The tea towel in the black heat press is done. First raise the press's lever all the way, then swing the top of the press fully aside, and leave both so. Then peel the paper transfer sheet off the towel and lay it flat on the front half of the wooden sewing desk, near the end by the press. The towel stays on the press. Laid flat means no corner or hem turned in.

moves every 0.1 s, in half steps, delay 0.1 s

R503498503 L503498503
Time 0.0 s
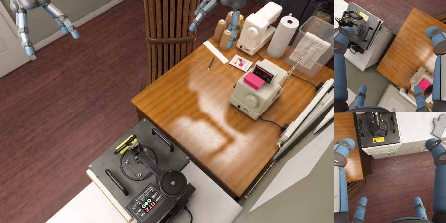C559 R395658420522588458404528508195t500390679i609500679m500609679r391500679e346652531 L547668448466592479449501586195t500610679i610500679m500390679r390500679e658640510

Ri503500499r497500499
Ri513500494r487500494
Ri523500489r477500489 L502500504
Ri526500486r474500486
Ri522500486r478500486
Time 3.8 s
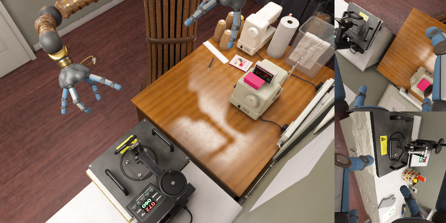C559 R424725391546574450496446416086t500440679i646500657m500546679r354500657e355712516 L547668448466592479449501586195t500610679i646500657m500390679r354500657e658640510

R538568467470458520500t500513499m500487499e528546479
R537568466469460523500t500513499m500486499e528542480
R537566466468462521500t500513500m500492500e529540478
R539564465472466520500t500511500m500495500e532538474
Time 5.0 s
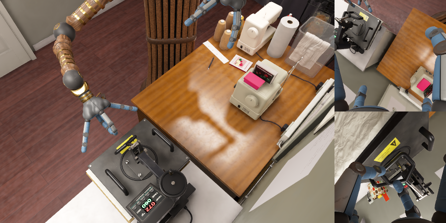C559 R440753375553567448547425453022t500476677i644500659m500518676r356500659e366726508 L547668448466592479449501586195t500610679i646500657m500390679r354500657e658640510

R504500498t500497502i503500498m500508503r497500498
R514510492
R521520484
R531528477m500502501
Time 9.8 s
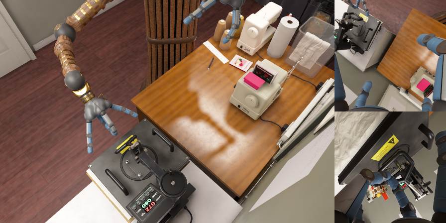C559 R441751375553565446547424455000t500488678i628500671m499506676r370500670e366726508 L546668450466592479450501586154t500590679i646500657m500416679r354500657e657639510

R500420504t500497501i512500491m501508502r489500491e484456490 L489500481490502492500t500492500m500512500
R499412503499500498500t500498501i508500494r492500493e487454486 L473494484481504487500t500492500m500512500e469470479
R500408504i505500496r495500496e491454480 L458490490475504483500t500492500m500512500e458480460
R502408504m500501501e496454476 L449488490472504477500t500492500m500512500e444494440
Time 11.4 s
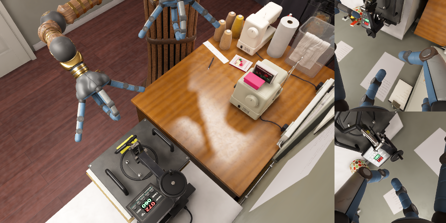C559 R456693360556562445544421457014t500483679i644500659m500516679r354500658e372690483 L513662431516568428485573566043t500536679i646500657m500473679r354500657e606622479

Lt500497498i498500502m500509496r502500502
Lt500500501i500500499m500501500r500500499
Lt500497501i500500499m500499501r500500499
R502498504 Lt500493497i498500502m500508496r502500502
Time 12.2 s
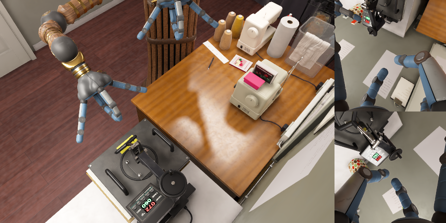C559 R457692359556562445544421457014t500483679i644500659m500516679r354500658e372690483 L513662430516567427485574565031t500527679i642500661m500476678r358500661e605622479

Li503500497r497500497
Li503500497r497500497
Rt500499500m500501500 Li503500497r497500497
Rt500493500m500507500 Li506500494r497500497
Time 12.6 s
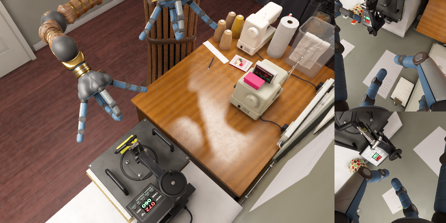C559 R457692359556562445544421457014t500483679i644500659m500517679r354500658e372690483 L513662431516567427485574565031t500526679i639500664m500475679r361500664e605622479

Rt500491500m500509500 Li507500494r497500498
Lr496500497
Li503500497r495500496
Li504500497r495500495
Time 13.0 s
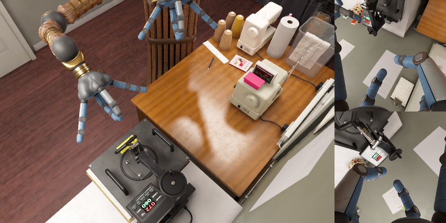C559 R457692359556562445544421457030t500475679i644500659m500524679r354500658e372690483 L513662431516567427485574565031t500526679i644500660m500475679r359500662e605622479

R502496504 Li503500497r496500496
R491488513 Lr496500496
R476476524
R452466539 Li504500496
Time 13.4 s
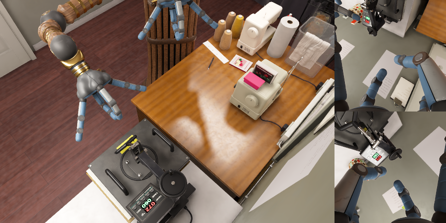C559 R454690361556561445544421457031t500474679i644500659m500525679r354500658e370689485 L513662430516567427485574565031t500526679i643500660m500475679r358500661e605622479

R428462550501502497500e465494538
R411474551513512490500e462498546 L488500497
R403490544524524480500e464502547 L467500486r495500496
R405512532530530475500e471508542 L446504472
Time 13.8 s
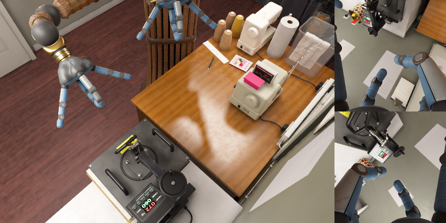C559 R439685370556562445537422450031t500474679i644500659m500525679r354500658e363689493 L511662430516567427485574565031t500526679i643500660m500475679r358500661e604622479

R410530523534534474500e478514534 L429506460
R420544517536536473500e484522532 L422508454r499500499
R426554512534536474500e487520525 L422508454
R434564510534536474500e491526524 L423508456
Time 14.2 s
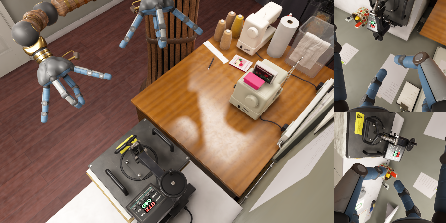C559 R417694374554565446501436423032t500474679i644500659m500525679r354500658e356693504 L493664419517567428485574566031t500526679i643500660m500475679r353500657e585623473

R445572510532536474500e494530520 L423508456
R452580506532536474500e499536516 L424512453
R462584504532538474500e502536510 L426516448
R472590502532538474500e505538506 L429518445
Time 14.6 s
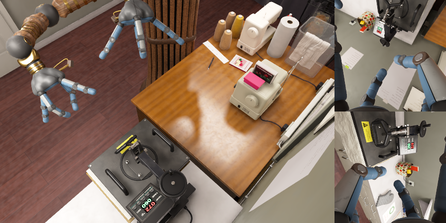C559 R405712375553567448466460415032t500474679i644500659m500525679r354500658e355701509 L475667407517567428485574566031t500526679i643500660m500475679r353500657e567628470

R480592500533538476500e508536503 L430520444
R491590500531538477500e510536502 L434524442
R498586501528536479500e511536500 L438528440
R503570503523528483500e512532497 L445534437
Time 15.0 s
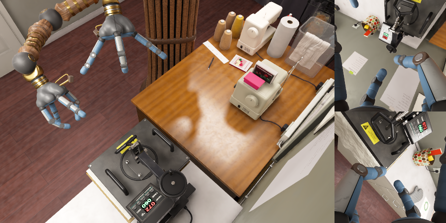C559 R402730375551570450441486421032t500474679i644500659m500525679r354500658e356707511 L462672396517567428485574566031t500526679i643500660m500475679r353500657e554632469

R505548502517522488500e511522495 L454538433
R506526504510512493500e508512494 L466544430
Re506504493 L478550431
L488548440
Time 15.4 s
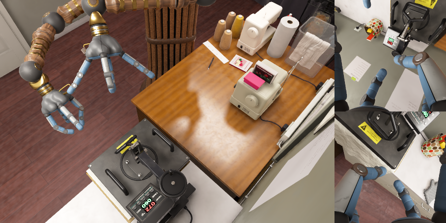C559 R402740375550571451430500429032t500474679i644500659m500525679r354500658e357712512 L451683378517567428485574566031t500526679i643500660m500475679r353500657e536644469

L498538452
L504530465
L507524473
L508520479
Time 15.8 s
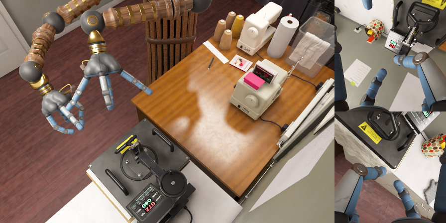C559 R403740375550571451430500428032t500474679i644500659m500525679r354500658e357712512 L451690370517567428485574566031t500526679i643500660m500475679r353500657e533649469

L509518481t500498500i503500498m500502500
L506514489t500494500m500505500
hold
Lt500494500m500505500
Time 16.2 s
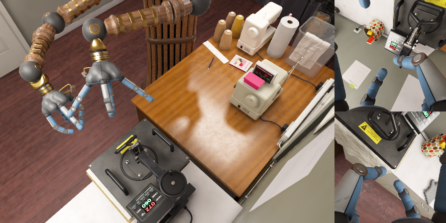C559 R402740375550571451430500428032t500474679i644500659m500525679r354500658e357712512 L451693365517567428485574565025t500522679i645500658m500477679r353500657e532652469

Lt500494500m500505500
Lt500494500m500505500
Lt500494500m500506500
Lt500494500m500506500
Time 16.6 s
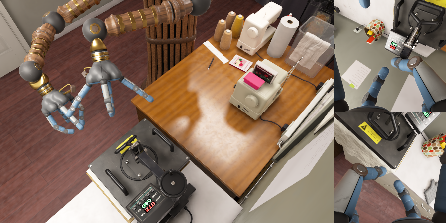C559 R402740375550571451430500428032t500474679i644500659m500525679r354500658e357712512 L452693366516567427485574565012t500515679i646500658m500483679r353500657e532652469

Lt500494500m500506500
Lt500494499m500506499
Lm500506499
Lm500504498
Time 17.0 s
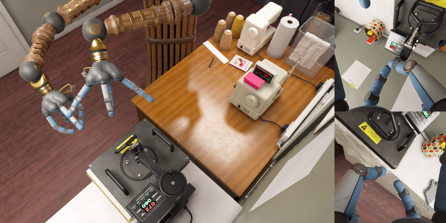C559 R402740375550571451430500428032t500474679i644500659m500525679r354500658e357712512 L451693365516567427485574565000t500507679i646500658m500490679r353500657e532652469

Lt500491495i496500503m500513492r504500503
Lt500485491i492500506m500521486r507500506
Lt500492495i492500506m500511493r508500506
Lt500498498i492500506m500503498r508500506
Lt500499499i493500505r508500506
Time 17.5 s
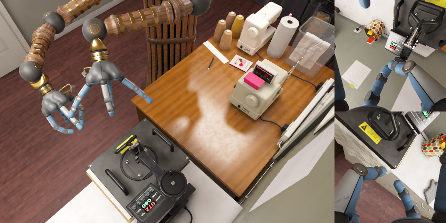C559 R402740375550571451430500428032t500474679i644500659m500525679r354500658e357712512 L452693365516567427485574565000t500506678i638500663m500492678r361500663e532652469

L504498505i494500504m500503498r508500505
L507496506i496500503m500503498r507500505
Li497500503r504500503
Li498500502r501500501
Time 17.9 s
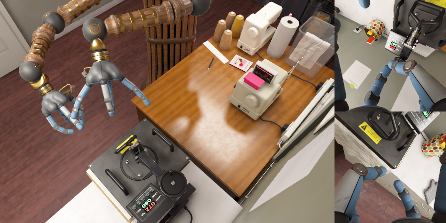C559 R402740375550571451430500428032t500474679i644500659m500525679r354500658e357712512 L452693366516567427485574565000t500507679i632500667m500491678r369500669e532651469

Li499500501r499500500
Lr499500499
R506498504496498502500 L507496510t500499499i501500499m500502499r498500499
R515498504492490506500 L521490521t500506500i506500496m500495500r494500496
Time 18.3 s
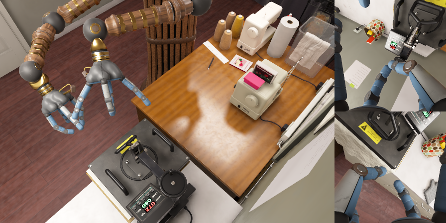C559 R403740375550571450431499428032t500474679i644500659m500525679r354500658e357712512 L452693366516567427485574565000t500507678i631500669m500491678r369500669e533651468

R526498508486482513500 L536480536t500515501i512500491m500486501r488500491
R538500511480474518500 L555472554t500518501i513500490m500483501r488500490
R546502514475468522500 L568466568t500514500i510500492r490500492
R548502513472464526500e505508498 L577464577e589468493
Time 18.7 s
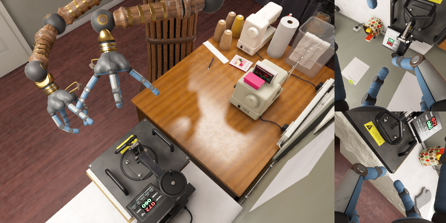C559 R408741376551570450443483419032t500474679i644500659m500525679r354500658e357714512 L460689375516566427486575565025t500523679i642500661m500478678r358500661e544646466

R547504512472462526500 L578460581t500502500e584468497
R544506511474464525500 L576460580
R546506510473464523500 L576462580t500499500m500501500
R547508507471464524500 L578462579m500501500
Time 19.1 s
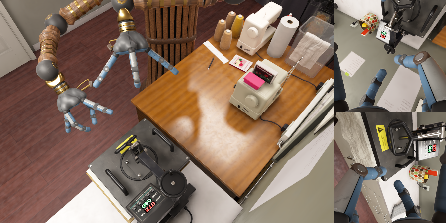C559 R420742378552569449477454414032t500474679i644500659m500525679r354500658e358717513 L478680394515566426486575564033t500526679i646500657m500473679r354500657e570635467

R547510507472464526500 L578462581
R546510505472464526500e508506490 L578460581e574472517
R547510503472464526500e509504487 L580460580
R544514500472466526500e511508486 L580462580
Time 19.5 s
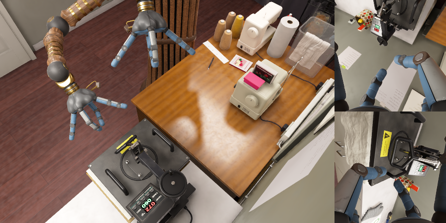C559 R429745379552568449511435425032t500474679i644500659m500525679r354500658e360719512 L494672411515566427486575565032t500526679i646500657m500474679r354500657e588627472

R545518497473466523500e514512483 L578462579
R543520494473466523500e516512482 L571464575
R537522490475470522500e517510479 L563468566
R530522489480476518500e517508479 L549476550
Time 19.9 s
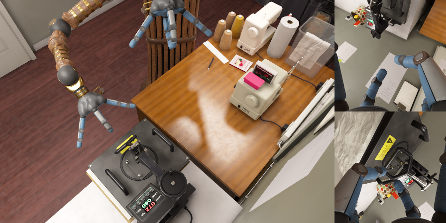C559 R438750377553567448540426445032t500474679i644500659m500525679r354500658e363721509 L509664426515566427486575565032t500526679i646500657m500474679r354500657e602622478

R524516489486484513500 L534484535
R511508495
L505496506
L502498504
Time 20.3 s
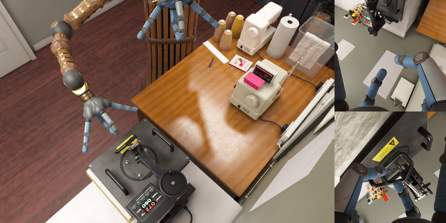C559 R441752375553567448548426453032t500474679i644500659m500525679r354500658e364722507 L513662430516567427485574565032t500526679i646500657m500474679r354500657e606620480

L502498504500500500500
hold
hold
R505496502 L505500502
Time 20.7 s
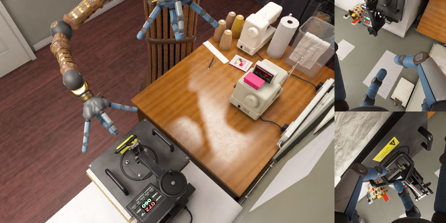C559 R441752375553567448548426453032t500474679i644500659m500525679r354500658e364722507 L513662430516567427486574565032t500526679i646500657m500474679r354500657e606620480

hold
L503498503
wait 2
R511508495
R520520486
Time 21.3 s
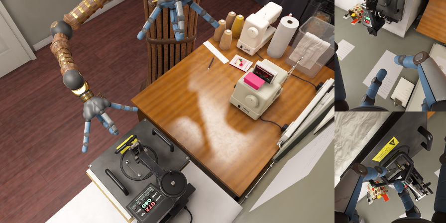C559 R441752375553567448548426453032t500474679i644500659m500525679r354500658e365722507 L513662430516567427486574565032t500526679i646500657m500474679r354500657e606620481

R529532478
R534536474
R532536474
R527530477
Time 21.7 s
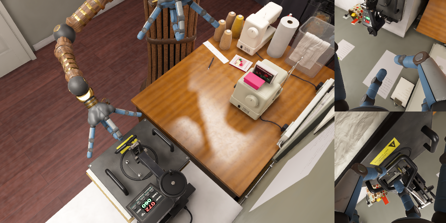C559 R447760369554567449548426453032t500474679i644500659m500525679r354500658e370726501 L513663430516567427486574565032t500526679i646500657m500474679r354500657e606620481

R523522483e521504477
R518518487e517502479
R517516488e518504481
R515516489e517506484
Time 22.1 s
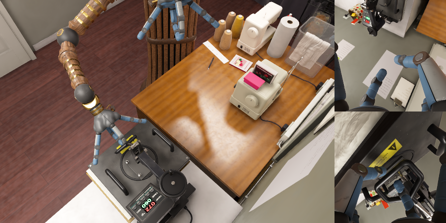C559 R451765366553567448548426453032t500474679i644500659m500525679r354500658e373726498 L513662430516567427486574565032t500526679i646500657m500474679r354500657e606620481

R511508495
hold
Rm499503501
Rt500503500i502500498m500499501
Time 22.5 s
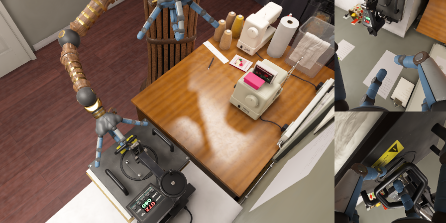C559 R453767364553566448547425453029t500474679i644500659m500523678r354500658e374727497 L513662430516567427486574565032t500526679i646500657m500474679r354500657e606620481

Rt500505500m500496501 L503500503
Rt500505500
Rt500505500m500495500
Rt500505500m500494500
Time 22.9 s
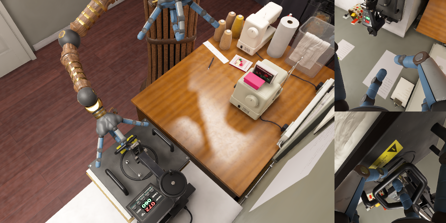C559 R453767364553567448548425453021t500479679i643500660m500520679r354500658e375727497 L513663430516567427485574565032t500526679i646500657m500474679r354500657e606620481

Rt500505500m500494500 L502498505
Rt500505500m500494500
Rt500505500m500494500
Rt500501499m500494499
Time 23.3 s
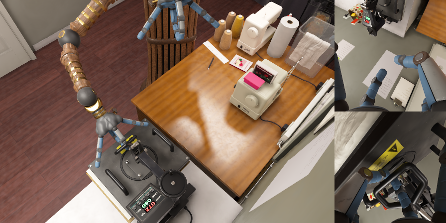C559 R453767364553567448548426453008t500485680i643500660m500513680r354500658e375727497 L513663430516567427486574565032t500526679i646500657m500474679r354500657e606620481

Rt500500499m500493499 L503498503
Rt500507496i502500498m500492495
Rt500517491i499500501m500480486r504500503
Rt500525485i495500504m500470476r508500506
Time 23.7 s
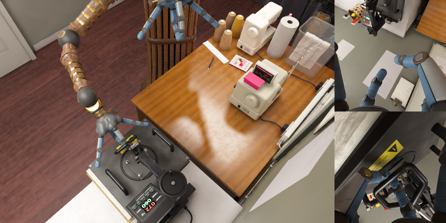C559 R453768364553567448548426453001t500487678i642500661m500507678r355500658e375727497 L513663430516567427486574565032t500526679i646500657m500474679r354500657e606620481

Rt500524484i492500506m500469475r508500506
Ri491500507m500473479r508500506
Ri492500506r508500506
Ri492500505m500475480r508500505
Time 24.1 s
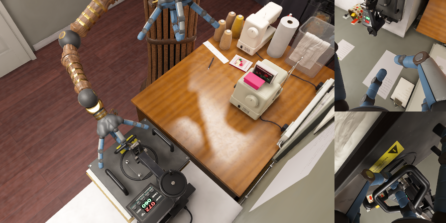C559 R454769363553567448548426453000t500492676i634500668m500503675r365500666e375728496 L513663430516567427485574565032t500526679i646500657m500474679r354500657e606620481

R491480513498500501500i495500503r508500505
R484474518i496500502r508500505 L502498505
R479470521i494500503r508500505
R476466524497500499500m500472477r509500505
